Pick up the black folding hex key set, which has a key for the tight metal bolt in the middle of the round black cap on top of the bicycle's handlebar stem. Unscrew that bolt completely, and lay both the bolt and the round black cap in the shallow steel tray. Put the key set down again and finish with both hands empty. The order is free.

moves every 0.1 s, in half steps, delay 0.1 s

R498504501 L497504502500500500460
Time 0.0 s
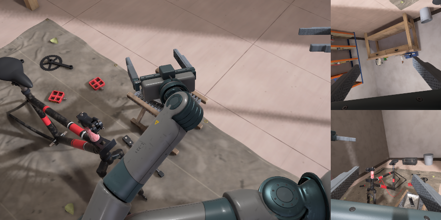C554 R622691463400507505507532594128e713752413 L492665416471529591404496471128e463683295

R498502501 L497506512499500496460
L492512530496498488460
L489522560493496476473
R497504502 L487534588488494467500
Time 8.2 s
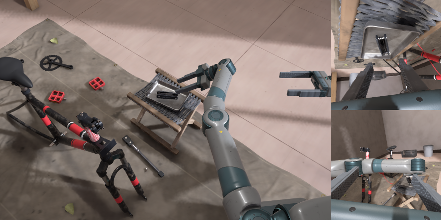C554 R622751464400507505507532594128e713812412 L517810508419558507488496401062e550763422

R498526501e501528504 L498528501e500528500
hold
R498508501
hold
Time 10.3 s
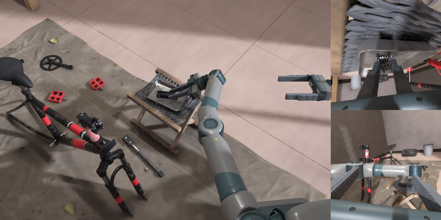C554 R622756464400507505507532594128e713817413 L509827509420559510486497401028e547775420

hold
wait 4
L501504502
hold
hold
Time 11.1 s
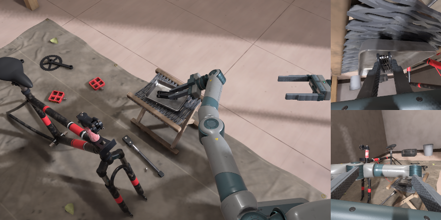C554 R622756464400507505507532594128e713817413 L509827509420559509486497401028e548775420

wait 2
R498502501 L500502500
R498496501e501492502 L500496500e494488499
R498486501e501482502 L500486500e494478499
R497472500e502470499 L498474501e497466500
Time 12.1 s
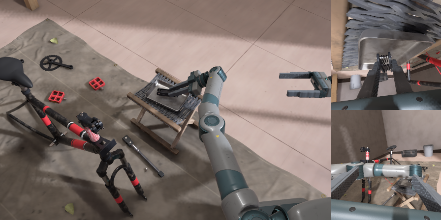C554 R622750463400507505507532594128e713811413 L509821509420559510486497401028e547769420

R498440501e501440504 L500442500e496442501
R498446501e501444502 L498448501e498444501
R498452501e502448499 L498452501e500448500
R498454501e500450497 L498454501e503448500
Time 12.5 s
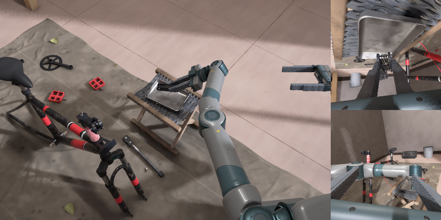C554 R622740463400507505507532594128e713802414 L509811509420559510486497401028e547760420

R498452501e500448497 L500452500e500446500
R498448501e502446499 L500450500e500444500
R498448501e502446499 L500450500e500444500
R498450501e502446499 L498450501e500444500
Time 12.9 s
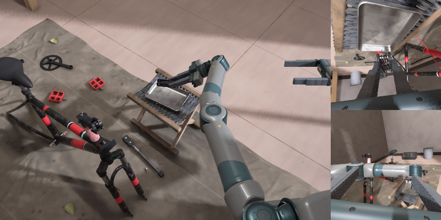C554 R622732464400507505507532594128e713794414 L509803509420559510486497401028e547752420

R498452501e502448499 L498452501e503446500
R498452501e502448499 L498452501e501446502
R498452501e502448499 L500452500e500446500
R498450501e502448499 L500450500e500446500
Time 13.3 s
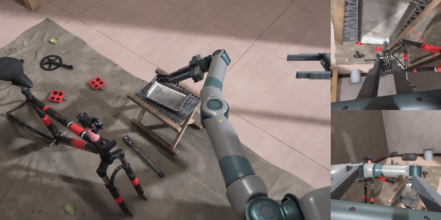C554 R622723464400507505507532594128e713785414 L509794509420559510486497401028e547743420

R500450500e502448499 L500450500e500446500
R500452500e502448499 L498452501e503448500
R498452501e502448499 L498454501e503448500
R497454500e502448499 L498454501e503448500
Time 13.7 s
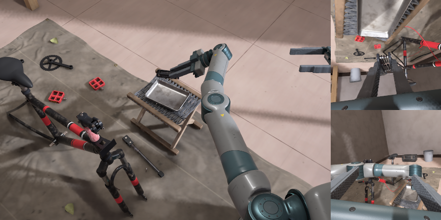C554 R622715464400507505507532594128e713777414 L509786509420559510486497401028e547735420

R498450501e502448499 L500452500e501446502
R498452501e502448499 L500452500e503446500
R498450501e502446499 L498450501e503444500
R498448501e502446499 L498448501e503444500
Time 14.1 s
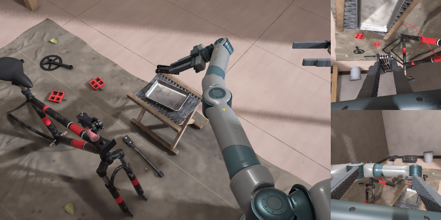C554 R622706464400507505507532594128e713769414 L509778509420559510486497401028e547727420

R497448500e502444499 L498448501e501442502
R498448501e502444499 L500448500e500442500
R498446501e502444499 L498448501e500442500
R498448501e502444499 L498448501e503444500
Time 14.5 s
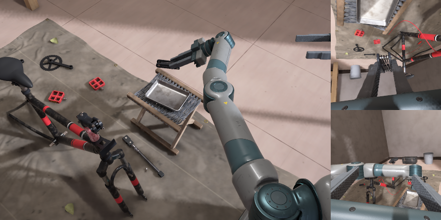C554 R622698463400507505507532594128e713760414 L509769509420559510486497401028e547718420

R498450501e503446498 L498450501e503444500
R498456501e502450496 L500458500e506448501
R498466501e503458493 L500466500e507454500
R498478501e501470494 L500478500e507468500
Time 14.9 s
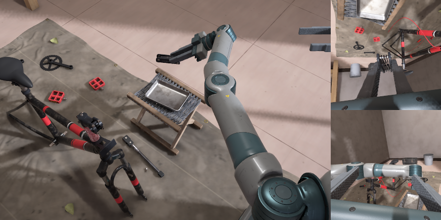C554 R622689463400507505507532594128e713751414 L509760509420559510486497401028e547709420

R498488501 Le506480501
L500498503
hold
hold
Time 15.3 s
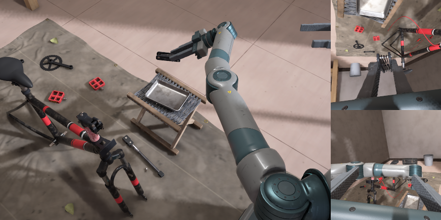C554 R622686463400507505507532594128e713748413 L509757509420559509486497401028e547705420

hold
hold
R497512502499500498460 L504500502506496498500
R497522502499502498460 L512498503514492495500
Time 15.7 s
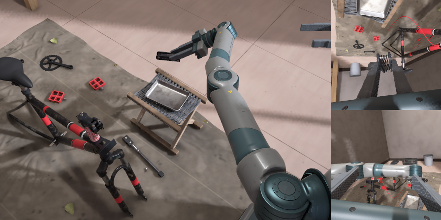C554 R622686464400507505507532594125e713748413 L509757509420559509486497401028e548705420

R498538504499502498460 L523496505525486490500
R498550504499504498460 L532494507532480487500
R496558505496504498475 L536492509536476484500
R496560505 L537492508537474483500
